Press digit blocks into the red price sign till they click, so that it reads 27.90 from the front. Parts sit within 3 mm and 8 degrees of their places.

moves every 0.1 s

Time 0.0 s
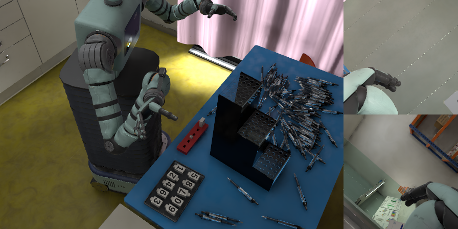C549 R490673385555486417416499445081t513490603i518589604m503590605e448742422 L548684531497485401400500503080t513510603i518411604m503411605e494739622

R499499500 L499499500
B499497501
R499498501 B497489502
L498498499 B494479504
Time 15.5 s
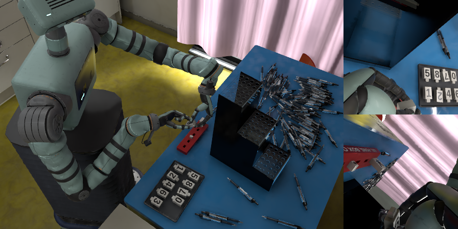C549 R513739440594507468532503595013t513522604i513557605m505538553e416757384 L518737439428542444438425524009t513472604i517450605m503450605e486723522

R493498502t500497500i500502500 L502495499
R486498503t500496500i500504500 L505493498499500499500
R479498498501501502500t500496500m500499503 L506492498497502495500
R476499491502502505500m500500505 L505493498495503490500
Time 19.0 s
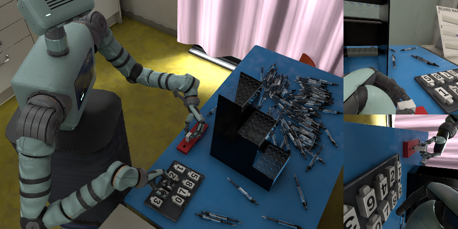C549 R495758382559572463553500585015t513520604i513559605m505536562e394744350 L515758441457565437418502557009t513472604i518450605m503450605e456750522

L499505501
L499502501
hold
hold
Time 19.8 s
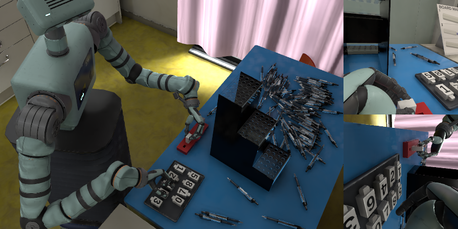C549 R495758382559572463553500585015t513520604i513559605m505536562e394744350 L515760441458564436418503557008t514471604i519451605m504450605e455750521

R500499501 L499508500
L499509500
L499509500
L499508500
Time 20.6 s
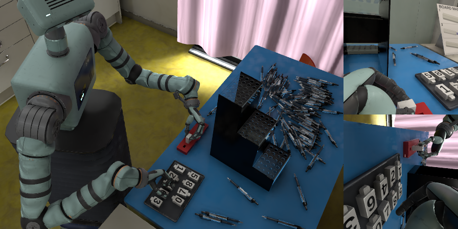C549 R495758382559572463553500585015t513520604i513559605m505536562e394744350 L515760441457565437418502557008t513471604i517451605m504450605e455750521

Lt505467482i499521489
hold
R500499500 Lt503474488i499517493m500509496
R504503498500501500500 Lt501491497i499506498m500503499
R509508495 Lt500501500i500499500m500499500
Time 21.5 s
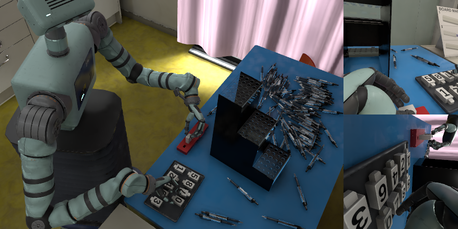C549 R501765378558572461556500583015t513520604i513559605m505536562e397746353 L516755442458565437418502557013t513473604i517448605m504447605e456749522

R502508499500500500500 L503474507i500494500m500495500
R500505500 L503479506
R499502501 L501488503m500498500
hold
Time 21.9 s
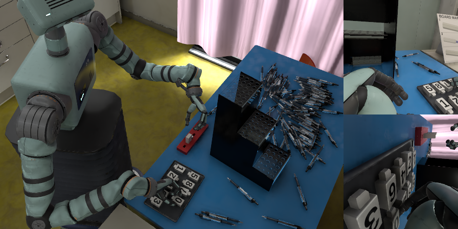C549 R502768378558572461556500583015t513520604i513559605m505536562e396746353 L517747444458565437418502557024t513479604i517443605m504443605e460746525

hold
hold
R499500499t500504500i500496500
R498500498
hold
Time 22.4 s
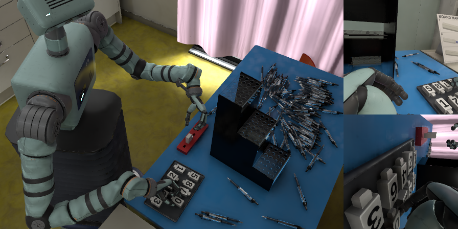C549 R502768377558572461556500583012t513522604i512557605m505536562e396746353 L517747444457565437418502557024t513479604i517442605m504442605e460746525

R499498500500500501500t500499500i501500500
R499494501500500500500t500505499i501493499m500500499
R499489502t501512497i502487496m500500497
R500483507499499498500t501517495i502484495
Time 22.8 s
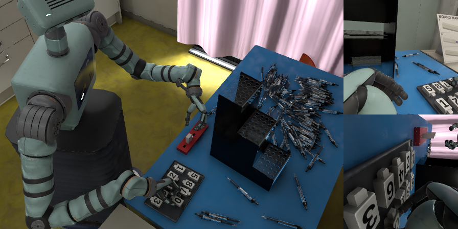C549 R501766378558572461556500583010t513523604i513555605m505536561e397745352 L517747444457565437418502557024t513479604i517442605m504442605e460746525

R501479514497499496500m500500497
R502480525495498492500t502517495i502485495m500500497
R503482535494497489500 L500498501500500501500
R504483541494497488500m500500497 L501496501501499503500
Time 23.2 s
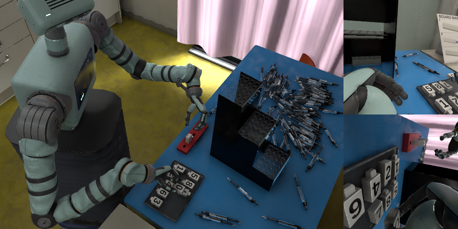C549 R503758388566562459553499585009t513523604i513554605m505536557e399749359 L517747444457564437418502557024t513479604i517442605m504442605e461746525

R505484544493497487500e505518537 L502494501504498507500
R505484545492496486500e504515537 L504490500507497512500
R504485545493496486500m500500498 L505487500509496516500
R504485544493496486500 L506485500510495519500
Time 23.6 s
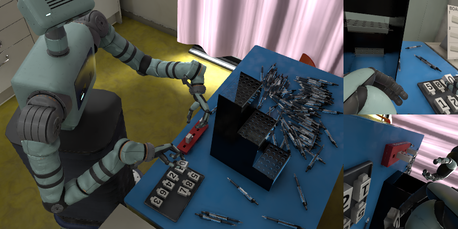C549 R506751408579543456549498587009t513523604i513554605m505536555e401756375 L519743444449562441417482553024t513479604i517442605m504442605e469740526

R504485543492496487500 L507484500511494520500
R505485544493497487500m500501499e514504518 L507484500512495521500
R505485544493497486500e521501509 L507484500511495521500
R505487541493496487500e526499503 L507485500511495519500
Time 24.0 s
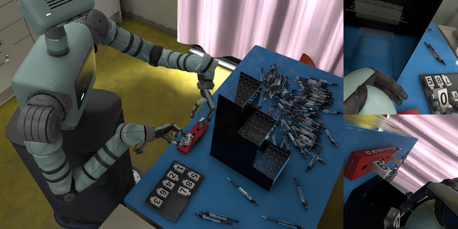C549 R509744427588520456545499590010t513523604i513554605m505537553e407758384 L522737444435553446425448540024t513479604i517442605m504442605e482727526

R504488537494496488500e530498498 L506486500510495518500
R503490528495497491500e527497497 L504489500508496513500
R501493518497498494500e517497500 L502492499505498508500
R500495508e507499501 L500495499502499504500
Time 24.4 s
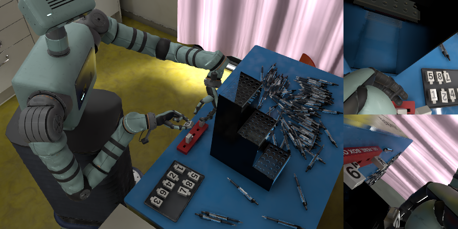C549 R511739440591504459541500591010t513523604i513554605m505537553e417757384 L524732444427545448436429528024t513479604i517442605m504442605e489717524

R499497502499499499500
hold
hold
hold
hold
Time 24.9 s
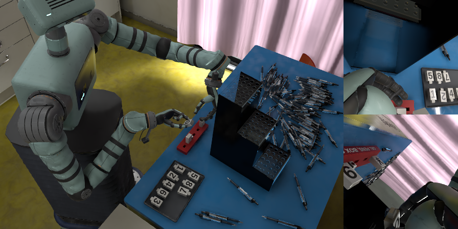C549 R511739441592503460540501592010t513523604i513554605m505537553e417757384 L524732444427544448437428528024t513479604i517442605m504442605e489717523

R499500499
R499500498
hold
hold
hold
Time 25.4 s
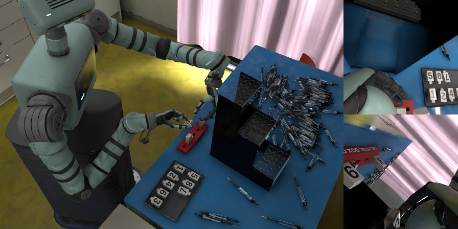C549 R511739440592503460540501592010t513523604i513554605m505537553e417757384 L524732444427544448437428528024t513479604i517442605m504442605e489717523

L494503496500500501500
L488507493500499503500
L486508491500499503500
L485508490500499502500t500499500i500501500
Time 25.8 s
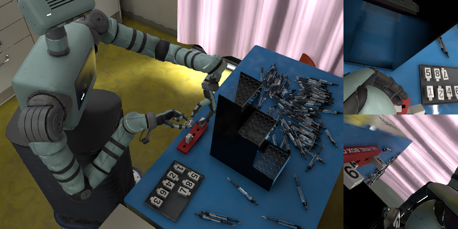C549 R511739440592503460540501592010t513523604i513554605m505537553e417757384 L520735442426542447439426527024t513479604i517442605m504442605e488720523

L487506492500499502500t501494499i500504499m500502499
L492503495t500497500i500503500m500502500
L495501497t500496500i501505500m500505500
Lt500497500
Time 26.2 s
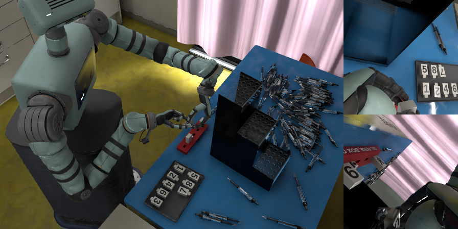C549 R511739440592503460540501592010t513523604i513554605m505537553e417757384 L516737439426541447440425527017t513475604i518446605m504445605e486722523

L498499499500501500500t500497500i500505500m500505500
Lt500497500i500505500m500505500
Lt500501500i500505500m500505500
L499498500i500500499m500503500
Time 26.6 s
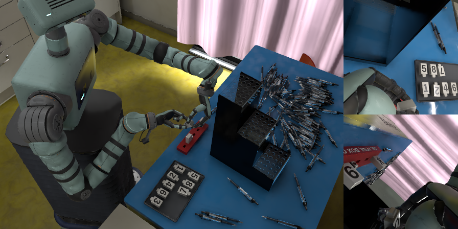C549 R511739440592503460540501592010t513523604i513554605m505537553e417757384 L516737439425541447440425527012t513474605i518450606m504450606e486722522

Lt500493498i499504498m500501499
Lt501485496i499508497m500502498
Rt501513497i502489497 Lt502481493i499511496m500505497
R499499500500500501500t500504499i501496499 Lt502483494
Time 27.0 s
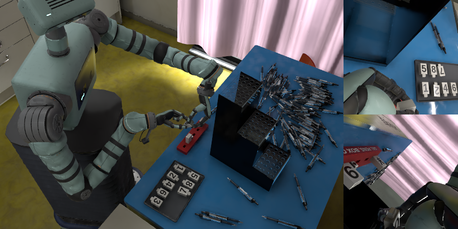C549 R511739440592503460540501592010t513523604i513555605m505537553e417757384 L516737439425541447440425527009t513472604i517451605m504450605e486722522

Rt500499500i500501500 Li500512496
Rt500499500
R498498500500500499500t500498500i500501500 L500498500
R493498503t500498500i500502500 L502495499e501500494
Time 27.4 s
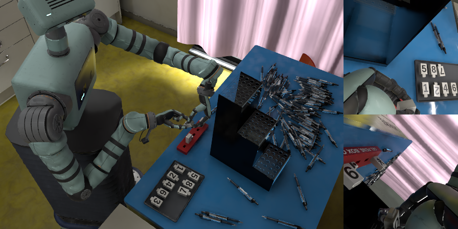C549 R511739441591504460540501592013t513521604i513557605m505537553e417757384 L516737439425540447440425527009t513472604i519451605m503450605e486722522

R486498505t500496500i500504500 L505493497500500498500e502498492
R478498506501500502500 L505492496498501494500
R474497505502500505500t500497500m500499504 L503493495495503490500
R481497495505500510500i500501500m500499506 L497499496492504484500
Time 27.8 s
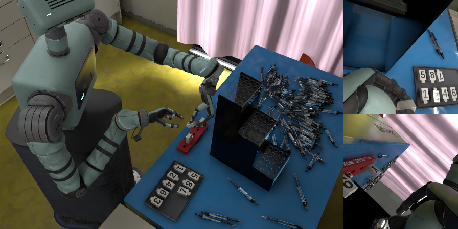C549 R503739443591508460540501592018t513518604i513561605m505537554e411758386 L519735437428545447435431531009t513472604i519451605m503450605e486722520

R491498484508501517500t500502500i500498500m500500509 L492504497489505479500
R501499474510501523500t500505500i501496500m500500506e512498491 L488508497488506476500
R507499467511500526500t500502500i500499500e524496486 L487509498488507475500
R509499464512500527500t500504499i500496499e528494485 L487510498488506476500
